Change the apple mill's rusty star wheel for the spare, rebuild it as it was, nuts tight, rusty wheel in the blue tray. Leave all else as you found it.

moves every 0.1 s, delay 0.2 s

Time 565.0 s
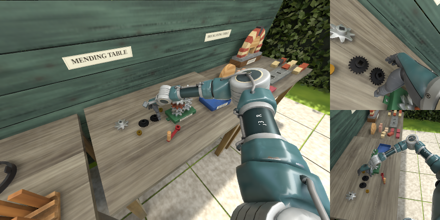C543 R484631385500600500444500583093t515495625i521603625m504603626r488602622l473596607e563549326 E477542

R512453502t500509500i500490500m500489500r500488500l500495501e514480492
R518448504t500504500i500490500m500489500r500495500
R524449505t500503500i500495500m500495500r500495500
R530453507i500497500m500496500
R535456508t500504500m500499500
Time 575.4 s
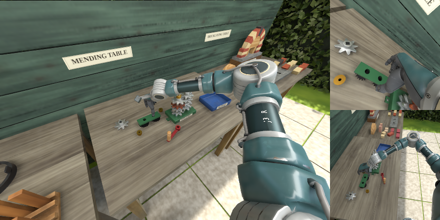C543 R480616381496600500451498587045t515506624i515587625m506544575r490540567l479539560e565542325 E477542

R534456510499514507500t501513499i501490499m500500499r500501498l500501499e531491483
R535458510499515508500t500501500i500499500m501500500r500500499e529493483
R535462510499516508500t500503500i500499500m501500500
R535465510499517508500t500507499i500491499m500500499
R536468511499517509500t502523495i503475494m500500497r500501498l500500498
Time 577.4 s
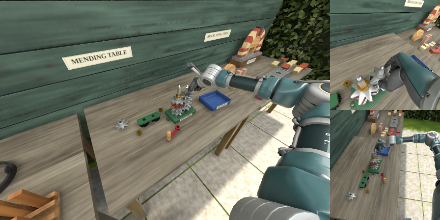C543 R534603401458589516536500593027t515517624i515576626m506544574r490540566l479539560e596547305 E477542

R499498499
hold
hold
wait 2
R499500498t501505501i500494500
Rt500511501i500488500
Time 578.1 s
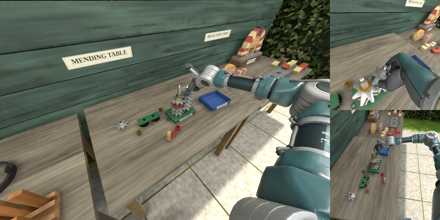C543 R533603402458589516536500593027t515517624i515576626m506544574r490540566l479539560e596547306 E477542

Rt500512500i500487500
R499499498t500504499i500495499
Rt501516495i502484495m500500498r500500498l500500498
Rt503530489i505471488m500500497r500500497
Rt505538483i507464482m500500497l501500497
Rt505537484i507464482m500500497r500500497
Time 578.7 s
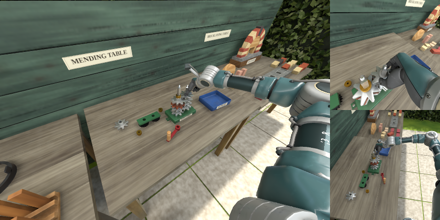C543 R533604401458589516536500593014t515526624i515566625m507544573r490540565l479539559e596547305 E477542

Rt505537484i507463482m500500497r500500497l501501498
Rm500500497r500500497l500500498
Rm500500497r500500497l500500498
R500497498
R500488498m500500497r500501497l500501498
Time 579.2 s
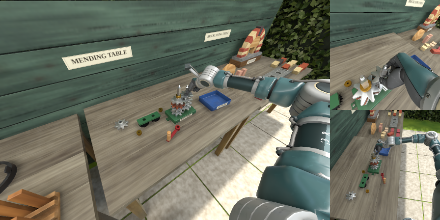C543 R533604401458589516536500593012t515527624i515566625m507544568r490540560l479540555e596547305 E477542

R499478498
R499467498m500500497l500501498
R500463498m500501498r499501498l500501498
R500461498e499489499
R500461498
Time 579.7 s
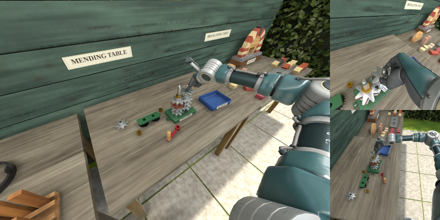C543 R533593401458589516536500593012t515527624i515566625m507544564r490541557l478541552e596545304 E477542

R500463496m500500499r500502499
R502468491
R506480481
R510493470
R513512463
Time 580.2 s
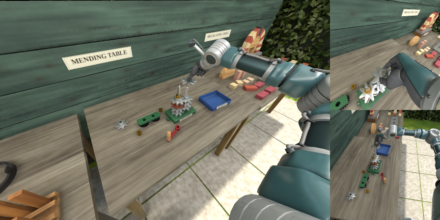C543 R534577398458589516536500593013t515527624i515566625m507545563r490543556l478542551e598542302 E477542

R514526460
R513539463
R511545468
R508550474500500499500
R507552478
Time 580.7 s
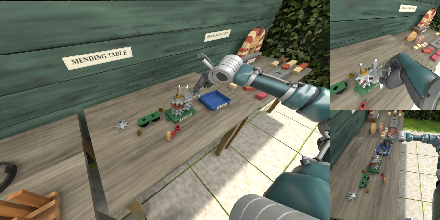C543 R541592380458589516537500593013t515527624i515566625m507545563r490543556l478542551e609554288 E477542

R505553482
R504554485
R503554489
R502553492
R501545495
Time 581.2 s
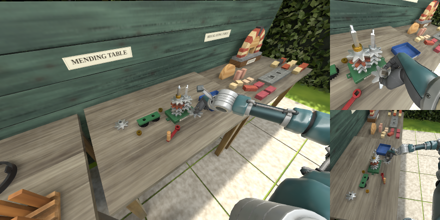C543 R544620372459590516536500593013t515527624i515566625m507545563r490543556l478542551e612559283 E477542

R500535497
R500522499
R500513498500500500500
R500508499
R500508499
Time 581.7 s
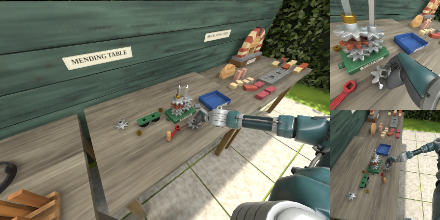C543 R544637371458589516536500593013t515527624i515566625m507545563r490543556l478542551e610559288 E477542

hold
R499502498
hold
hold
Rt501520494i503480493
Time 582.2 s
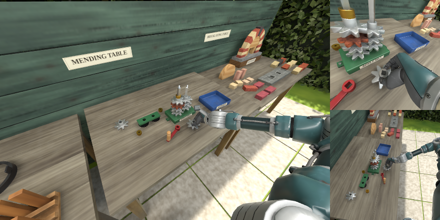C543 R544638371458589516536500593013t516527624i515566625m507545563r490543556l478542551e609559289 E477542

Rt499500500i500500501
Rt500499500i500501500
Rt500499500i501501500
R500501498t500499499i500501499
R501500498t499498500i500502500
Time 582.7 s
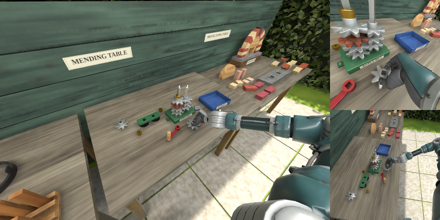C543 R544638371458589516536500593016t516525624i515568626m507545563r490543556l478542551e609559289 E477542

R505495496500501500500t499491500i500509500m500499504r500498504l500499501
R508486495500502500500t499490500i500511500m500499506l501498505
R501470498500507500500t499493500i500506500m500500506r500498507l500499504
R491458504500512499500t500499500i500501500m499500506l500499503
R481455508500516499500i500498500m499500506r500499504l500500502
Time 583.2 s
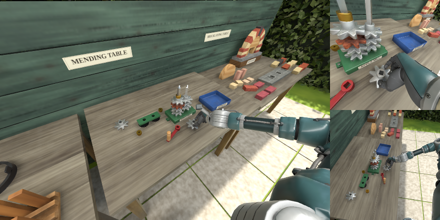C543 R546633371459589518540500591030t515516624i515578625m507544568r490541560l478540555e611559285 E477542

R478459510499518499500r500500502
R478464510499519499500r500500502l500500502
R478467511499519499500r500500502
R477469513500520499500l500500502
R475470515500519499500l501500501
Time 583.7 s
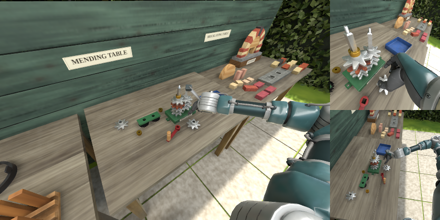C543 R537613376468590528566500575028t515517624i515577625m506544574r490540565l478540558e603554298 E477542

R472473519500518499500l501500501
R470476523499516500500
R473487523499512500500l500499501
R480498520500507499500e469492520
R488505515e480496512
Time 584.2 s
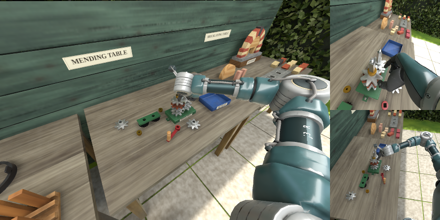C543 R524601387478591536585500552028t515517624i515577625m506544574r490540566l479539559e584547316 E477542

R493504510501501500500
R497503504
R499501501
hold
hold
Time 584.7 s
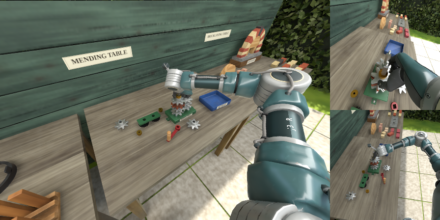C543 R520603393480591537587499549028t515517624i515577625m506544574r490540566l478539560e578546320 E477542

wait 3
Rt500505500i500495500
Rt500511500i500489500
R499499499t500511500i500489500
Rt500506499i500494499r500500499l501500499
Rt501514496i502486496m500500497r500500497l501501498
Rt502523492i504476491l501500497
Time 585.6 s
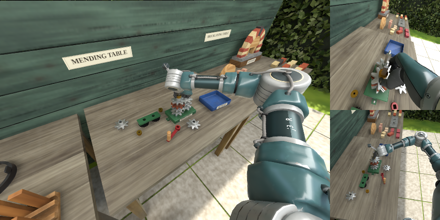C543 R520603393480591537587499550015t515526624i515568626m506544574r490540566l479539560e578546320 E477542

R499493498t502525492i503476491m500500497r500500497l501500497
R499484498t502525492i503475491m500500497r500500497l500500497
R499473498m500500497r500500497
R500466498m500500497r500500497l500500498
R499462498m500500497r500500497l500501498
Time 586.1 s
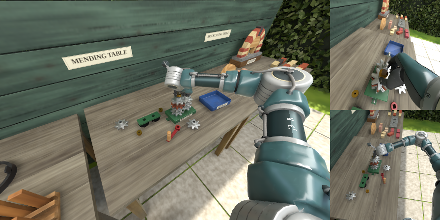C543 R520598392480591537587499550013t515527624i515566625m506544569r490540561l479539555e578545319 E477542

R500463499
R499465498m500500497r500501498l500501498e498486498
R497467497500499499500
R491476491500497499500
R483489484500495500500m500501498r499501499l500501499
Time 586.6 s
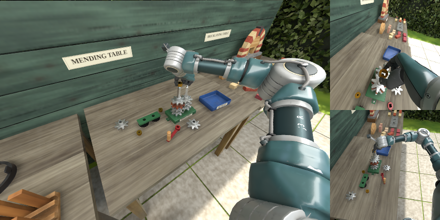C543 R520580392480591536587499550012t515527624i515566625m506544565r490541558l478540552e578538318 E477542

R475505477500494500500
R469520472500492500500e495504504
R466532470500489500500r500501499e495508505
R467537470500486500500e495510505
R469539472500484500500e496513505
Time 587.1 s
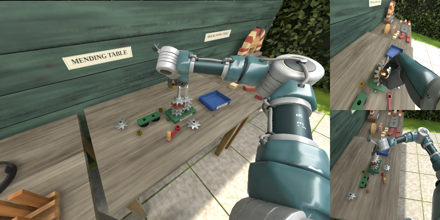C543 R507584381476591534580499561013t515527624i515566625m506545563r490541557l478541551e576539319 E477542

R470541473500483500500e497515505
R471542474499483500500e494516506
R472543475499483500500e494517506
R473545476500483501500e492519506
R474546477500484501500e491520506
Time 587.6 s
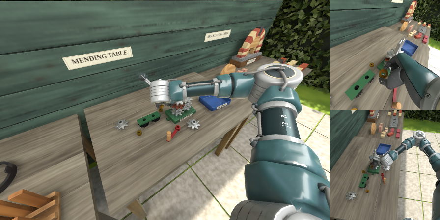C543 R492606368467591524559499581013t515527624i515566625m506545563r490542556l478541551e572546323 E477542

R476548478500486500500e487522508
R478549481500488500500e484523508
R482546484500491501500e486522507
R489540489500494500500
R495528494500496500500
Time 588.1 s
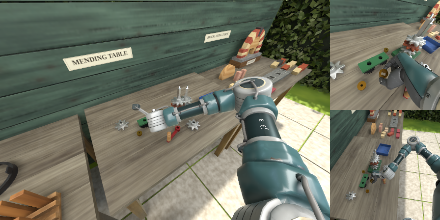C543 R480631358462591516538500592013t515527624i515566625m506545563r490542556l478541551e565557327 E477542

R498518497
R500512499
R499509499
R500507499
R500503499
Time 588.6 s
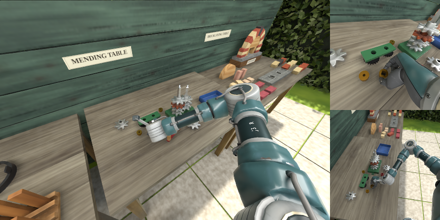C543 R479641356461591514535500594013t515527624i515566625m506545563r490542556l478541551e563563327 E477542

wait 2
Rt501513497i502488497
R500501500t500499500i500499500
Ri500501500
Rt500498500i500501500
Rt500498500i500502500
R501500498t500497500i500502500
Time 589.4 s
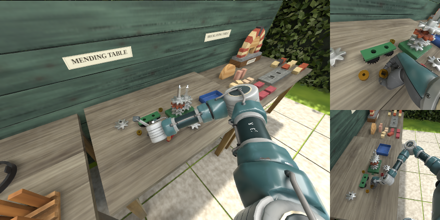C543 R479641357461591514535500594016t516526624i515568625m506545563r490542556l478541551e563563327 E477542

R506495496t500490500i500509500m500499504r500500503l500499501
R514487495501502500500t499489500i500511500m500499506r500499504l501498505e516491495
R522472496501505500500t499493500i500507500m500500507r500497505l500499504
R527460500501509500500t499499500i500501500m500500506r500499506
R531457505500512500500t500501500i500498500m500500505l500500502
R534458511500515501500r500501503e527479486
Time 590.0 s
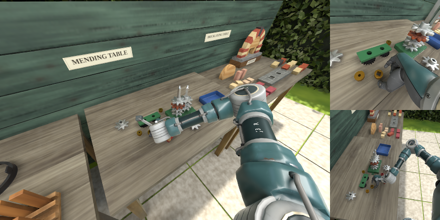C543 R485635355462591517539499592031t515515624i515578625m506544569r490540561l478540555e571559324 E477542

R536462516501517501500m500500502r500500502e524481486
R536466519501518500500l500500502e518485488
R535470522501519500500m500500501
R534472525501520500500
R534476530501519500500l501500501
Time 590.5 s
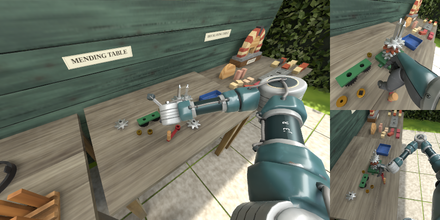C543 R503615363467590528563499577029t515516624i515577625m506544574r490540566l478540558e582550318 E477542

R534478534501517500500
R529484537501514501500e503495497
R522490538501512501500l500499501
R509499533500508500500
R500505526500505499500
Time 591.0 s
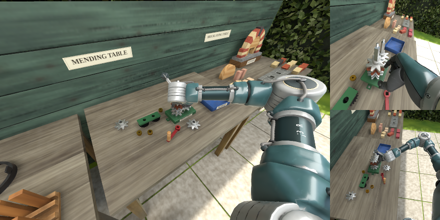C543 R520604381476589537583500555029t515516624i515577625m506544574r490540566l479540559e584548316 E477542

R494508518
R494507511501501500500
R496503505
R498500501
hold
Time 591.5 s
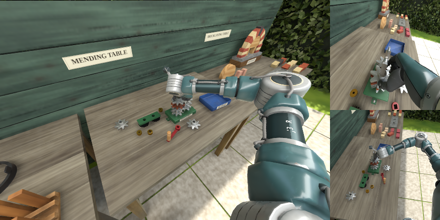C543 R520607392478590539587499550029t515516624i515577625m506544574r490540566l478539560e579549319 E477542

hold
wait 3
R499500498t500505500i500495500
R500501498t500511500i500489500
Rt500511500i500488500
Rt500510500i501489500
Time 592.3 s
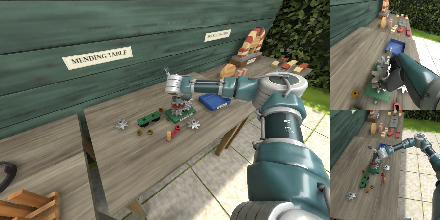C543 R520607392478589539587499550022t515521624i515572625m506544574r490540566l478539560e578549320 E477542

Rt500502500i500499500
Rt501512497i502486496m500500499r500500499l500501499
R499500499t503526491i505473489m500500497r500500497l501500497
Rt504535484i507464482l501501497
Rt504534485m500500497r500500497
Rt504535485i504463482m500500497r500500497l501500498
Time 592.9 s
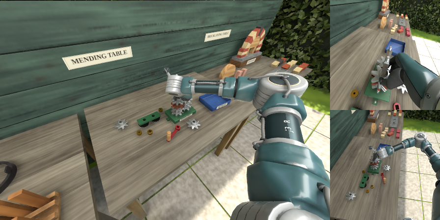C543 R520608392478590539587499550012t515527624i518566625m506544572r490540564l479539558e578549320 E477542

Rt505536485m500500497l500500498
R499497498t505536484i507464483m500500497r500500497l500500498
R499489498
R499479499m500500497r500501497l500501498
R499468498e502486497
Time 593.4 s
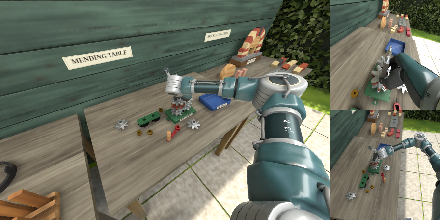C543 R520607392478590539587499550012t515527624i515566625m506544568r490540560l479540555e578549319 E477542

R500463498m500500497r500501498l500501498
R500461498
R500463498
R499463498m500501499r499501499l500501499
R499463498
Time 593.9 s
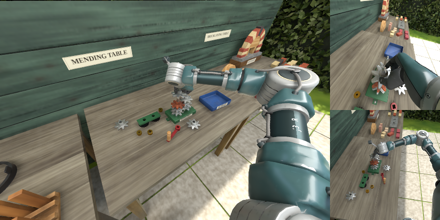C543 R520592392478589539587499550012t515528624i515566625m506544564r490541557l478541552e579543318 E477542

R499463497e498487498
R497465495500499500500r500502499e499486497
R491472489500498500500
R485483481500498500500
R478500472500496500500
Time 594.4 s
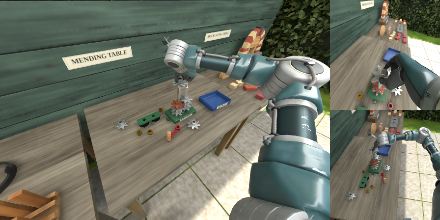C543 R519574391478589539586499550012t515528624i515566625m506545563r490543556l478542551e579537317 E477542

R474515467501495500500
R474531466500494499500e497507504
R476540469500493500500e495510505
R479545474500492500500e497514505
R483548478500491500500e498519505
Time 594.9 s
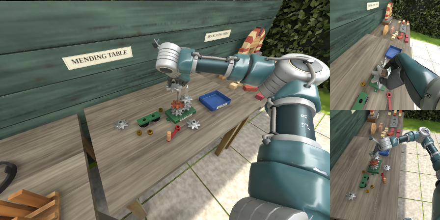C543 R508580377475589537582499557012t515528624i515566625m506545563r490543556l478542551e577538319 E477542

R486550481499491500500e500518504
R488552484499491500500e500519504
R490553487500492500500e497522505
R492554490500493500500e496524505
R495554492500494500500e496525504
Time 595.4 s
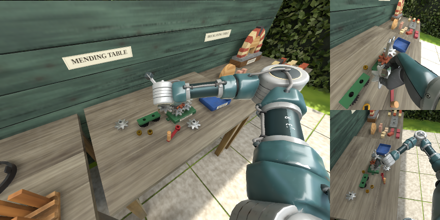C543 R500606368470590533572499569012t515528624i515566625m506545563r490543556l478542551e575548321 E477542

R496551494500495500500e495522504
R498543496500496500500e495518504
R499533497500497501500e497514501
R500521498
R500513498
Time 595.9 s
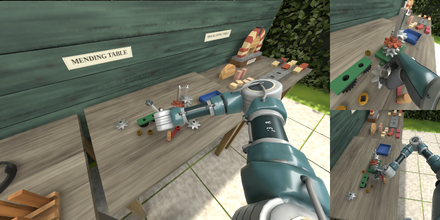C543 R498632365467590530566499575012t515528624i515566625m506545563r490543556l478542551e572558323 E477542

R499509499
R499508499e499508500
R499504499e501508499
hold
hold
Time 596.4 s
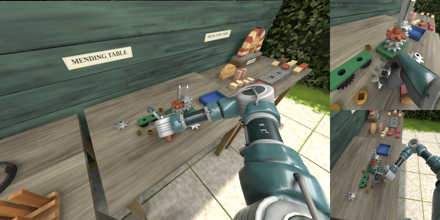C543 R498638365466589530565500576012t515528624i515566625m506545563r490543556l478542551e572562324 E477542

R501503499
R501504499t503528490i505472489
R501503499t501510498i502490498
Rt500499500i501500500
Ri500501500
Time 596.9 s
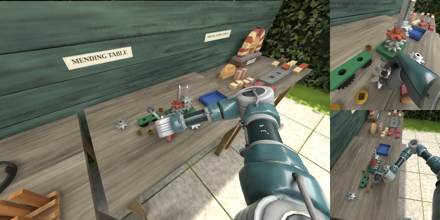C543 R497638365466589530565500576013t516527624i515566625m506545563r490543556l478542551e572562324 E477542

Rt499499500i500502500
R500502498500500499500t499499500i500503500
R501501497t499494500i500506500m500500502r500499501l500499501
R506497494t498490500i500511500m500499505r500499502l500500503
R512490490t497490500i499511500m500500506r500498506l500499504
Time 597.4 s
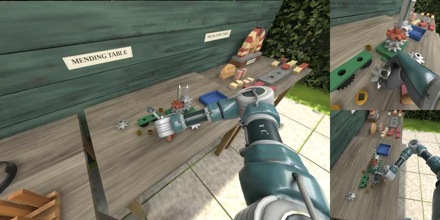C543 R498638365466589530565499576018t517524624i516569625m506545564r490543556l478542551e572562324 E477542

R519477492500498500500i500505500m500500506r500499504l501497504
R525465496500496500500t499500500i500499500m500500506r500498506l501498504
R531461504500495500500t500502500r500499505
R535463511500494500500i500498500e541484468
R537467518500493500500l500500502e539488466
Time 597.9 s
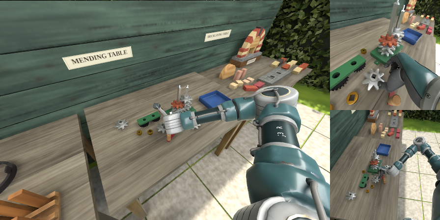C543 R508626363465589528562499579029t515516624i515577625m506544573r490540564l478539557e586557315 E477542

R537470522500492500500m500500501r500500501e536493465
R538473526500491499500t500501500e531498467
R537475529500491499500l501500501e524500472
R536478532500491500500
R533481535500492500500
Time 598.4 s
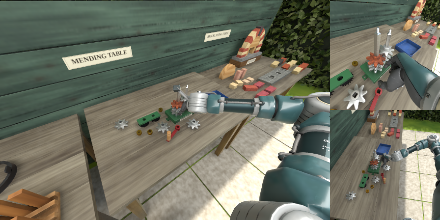C543 R527612375462590522550500587028t515517624i515576625m506544574r490540566l478539559e602554299 E477542

R529486537500493500500
R522490537501494500500
R510498534501495500500
R498504529
R488508521500498499500
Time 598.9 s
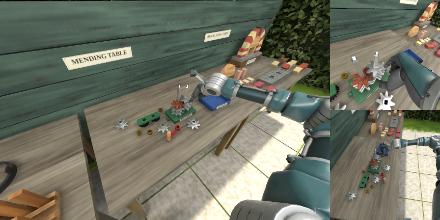C543 R540606394458589517539500592027t515518624i515576625m506544574r490540566l479539560e603554298 E477542

R484509513e486496515
R485508506501499500500e488497513
R488506503
R493504500
hold
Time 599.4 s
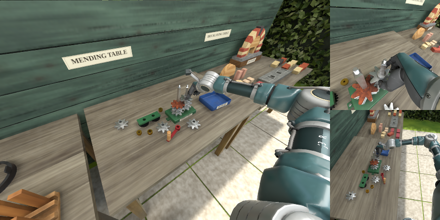C543 R534611401458589516536500593027t515518624i515576625m506544574r490540566l479539560e596552306 E477542

hold
R500499499
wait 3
R500500498t500505500i500495500
R500501498t500511500i500489500
Rt500511500i500489500
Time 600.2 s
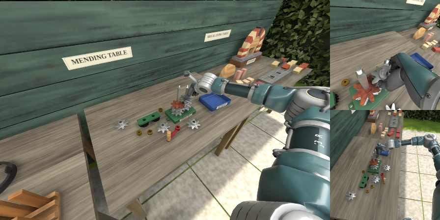C543 R533611401458589517536500593027t515518624i515576625m506544574r490540566l479539560e596552306 E477542

Rt500510500i500490500
Rt501507498i501491498m500500499r500500499l500500499
Rt503522492i504477491m500500497r500500497l500500497
Rt504535485i506465483
R499499499t504535485m500500497r500500497l501500497
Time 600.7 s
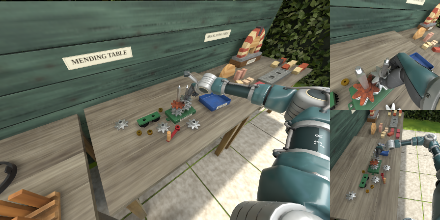C543 R533611401459589517536500593014t515526624i515567626m506544574r490540566l479539559e596552306 E477542

Rt504537484i505465483m500500497r500500497l501501498
R499498499500500500500m500500497l501501498
Rm500500497r500500497l500500498
R499497499m500500497l500500498
R499489498t505537484m500500497r500501497l500500498
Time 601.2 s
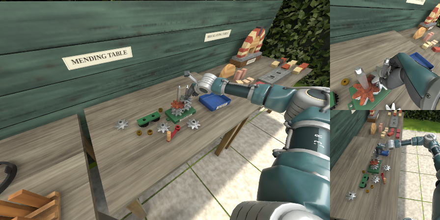C543 R533612401458590516536500593012t515527624i516566625m507544568r490540561l479540555e596552306 E477542

R499479498
R500470498m500500497r500501498l500501498
R500465498
R500463498m500501498r499501498
R499463499
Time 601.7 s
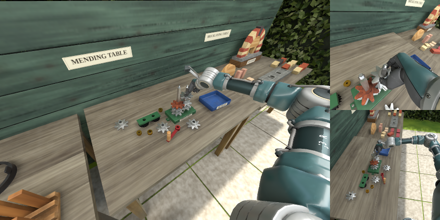C543 R533602401459590516537500593012t514527624i516566625m507544564r490541557l479541552e597551305 E477542

R499464499e499488499
R499464498t506537483r500502499l500501499e498488500
R501464497
R504466496
R512472493
